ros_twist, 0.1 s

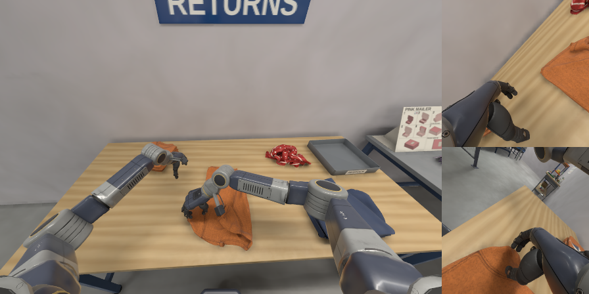R 411 101 892, -1 0 -100, -14 99 0, 39, tips 15 20 124, 24 74 125, 6 74 125, -10 40 66, -21 39 59. L 625 208 926, 0 0 -100, -98 21 0, 79, tips 15 0 125, 24 -94 126, 6 -94 125, -10 -41 66, -21 -39 60. Base. Head 0 40. Camera 120 1 1506, 76 0 -65, 0 -100 0

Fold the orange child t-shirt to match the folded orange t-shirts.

right_twist: {linear: {x: 0.002, y: 0.074, z: 0.000}, angular: {x: -0.01, y: 0.01, z: 0.08}}
right_gripper: {position: 0.039}
right_thumb: {thumb_x: 0.000, thumb_y: 0.000, thumb_z: 0.000}
right_index: {index_x: 0.000, index_y: 0.000, index_z: 0.000}
right_middle: {middle_x: 0.000, middle_y: 0.000, middle_z: 0.000}
right_ring: {ring_x: 0.000, ring_y: 0.000, ring_z: 0.000}
right_little: {little_x: 0.000, little_y: 0.000, little_z: 0.000}
left_twist: {linear: {x: 0.003, y: -0.001, z: -0.008}, angular: {x: -0.02, y: 0.02, z: 0.11}}
left_gripper: {position: 0.078}
left_thumb: {thumb_x: 0.000, thumb_y: 0.000, thumb_z: 0.000}
left_index: {index_x: 0.000, index_y: 0.000, index_z: 0.000}
left_middle: {middle_x: 0.000, middle_y: 0.000, middle_z: 0.000}
left_ring: {ring_x: 0.000, ring_y: 0.000, ring_z: 0.000}
left_little: {little_x: 0.000, little_y: 0.000, little_z: 0.000}
cmd_vel: {linear: {x: 0.000, y: 0.000}, angular: {z: 0.00}}
head: {pan: 0.00, tilt: 0.00}
